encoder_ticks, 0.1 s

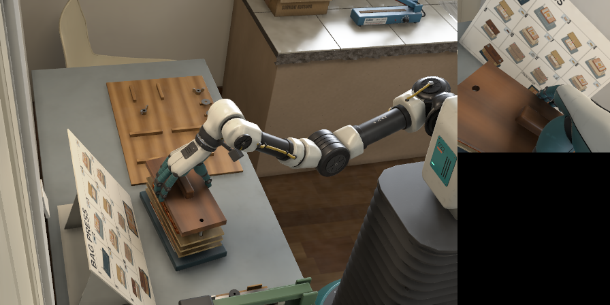R joints 74 -9 54 -2 -86 -1, 736 -128 135, -3 1 -100, 99 15 -3, 96, tips 16 -17 121, 21 111 121, 4 111 123, -13 110 121, -28 104 102. Torso joints 242. Base. Camera 1068 904 1251, -29 -69 -67, -95 29 12
2891,1945,2667,2024,1072,2032,96,16,-17,121,21,111,121,4,111,123,-13,110,121,-28,104,102,242,0,0,2048

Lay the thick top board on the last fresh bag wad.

2889,1945,2667,2024,1073,2032,96,13,-8,122,21,101,125,5,107,124,-12,104,122,-28,104,102,242,0,0,2048
